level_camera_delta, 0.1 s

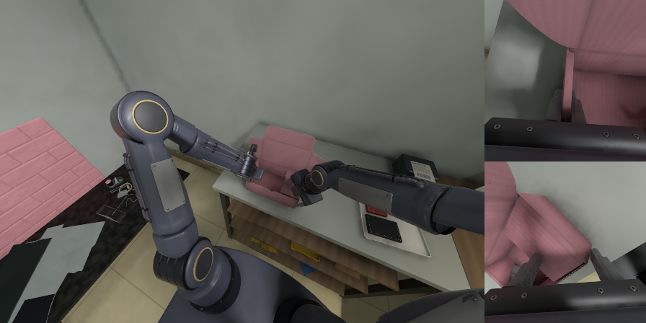R 201 549 326, -12 94 31, 35 33 -87, 80. L 54 599 460, 22 84 49, 90 1 -43, 9. Base. Camera 619, 0 74 67, 100 0 0

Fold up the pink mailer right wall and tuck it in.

R499502501499499499493 L501502501501500500492 B500500500
